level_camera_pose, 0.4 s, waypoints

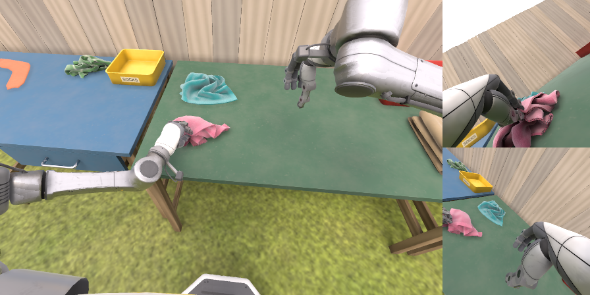R 188 327 433, 0 100 0, -10 0 99, 56, tips 13 15 134, 25 87 135, 7 87 135, -11 87 132. L -123 564 512, 25 67 70, -23 74 -63, 0, tips 17 -41 135, 25 -54 136, 9 -55 137, -11 -51 132. Base. Head 6 52. Camera 630, 0 78 62, 100 0 0
R547582358500600500490500599056t500500500i500500500m500500500r500500500 L469641378525567570477574437000t500500500i500500500m500500500r500500500 B500500500 E500500

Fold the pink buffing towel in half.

Ri500499500r500501500 L470629380523574563474567431000t505464482i496519491m497513493 E496500
